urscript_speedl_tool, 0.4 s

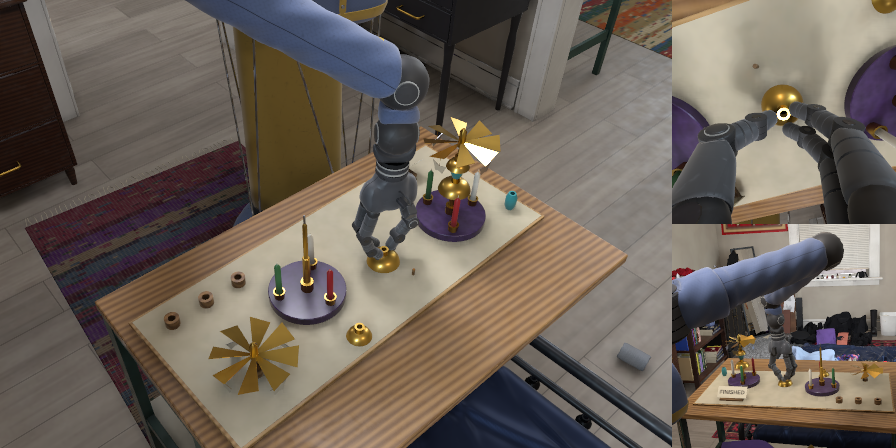R 94 949 938, -4 100 -4, -92 -6 -38, 10, tips 0 -20 177, 15 16 178, -15 9 177. Base. Camera 1800, 0 69 72, 100 0 0

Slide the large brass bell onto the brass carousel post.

speedl(in_tool([0.001, 0.002, -0.012, 0.00, 0.00, 0.00]), a=5)
rq_move(255)
set_thumb([0.000, 0.005, -0.003])
set_index([0.000, -0.004, -0.001])
set_middle([0.000, -0.004, -0.001])
set_base([0.000, 0.000, 0.000])
